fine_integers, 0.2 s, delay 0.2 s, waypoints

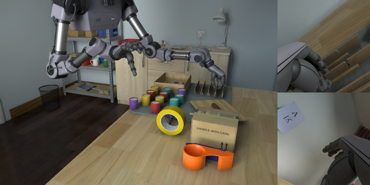R 475 -245 296, 80 -29 -53, 53 -7 84, 96, tips 15 -12 123, 26 105 124, 5 106 125, -16 106 122, -40 102 103. L 633 366 44, 0 0 -100, -98 -21 0, 9, tips 15 -36 125, 22 -60 125, 5 -59 125, -11 -40 66, -27 -37 60. Base. Camera 979 -981 496, -54 77 -35, 82 57 -2
47515,-24476,29572,17283,13621,6431,9600,1502,-1204,12307,2592,10543,12444,500,10635,12532,-1610,10619,12174,-3973,10203,10318,63291,36556,4437,-24462,19701,-20,897,1537,-3554,12494,2157,-5972,12538,500,-5931,12550,-1130,-4002,6601,-2701,-3746,5955,0,0,0

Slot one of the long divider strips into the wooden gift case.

47522,-24482,29550,17405,13581,6349,9600,1499,-1201,12307,2592,10539,12445,500,10631,12533,-1610,10615,12175,-3972,10200,10320,63291,36556,4437,-24425,19729,-26,16,1537,-4274,12493,2080,-5191,12539,500,-5279,12548,-1132,-4001,6611,-2703,-3745,5964,3,-50,2
